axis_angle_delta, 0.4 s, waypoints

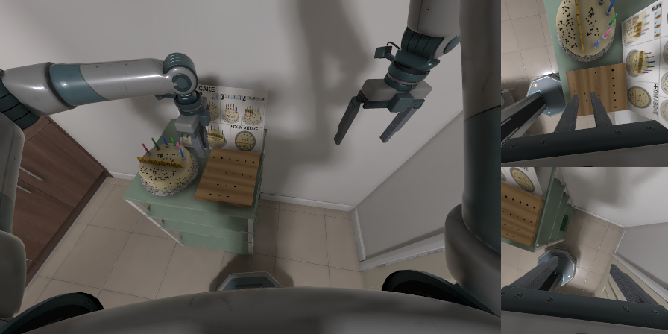R 491 -347 333, -1 0 -100, 0 -100 0, 128. L 556 132 239, 0 0 -100, 98 -22 0, 30. Base. Camera 130 -4 713, 59 -4 -81, -6 -100 0

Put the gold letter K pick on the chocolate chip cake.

done
